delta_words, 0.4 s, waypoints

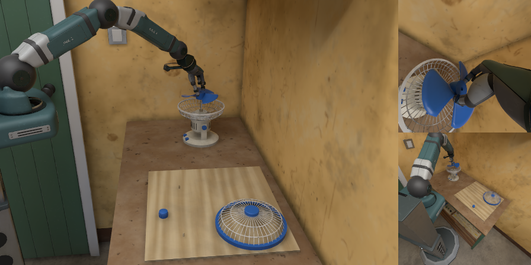R 10 538 1562, 26 96 -13, 45 0 89, 21, tips 17 22 124, 16 72 125, 6 45 63. Base. Camera 777, 0 43 90, 100 -1 0

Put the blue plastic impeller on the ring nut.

R right 2 down 18 tipaway 0 close 15t500519495i502481495m500500500 B500500500
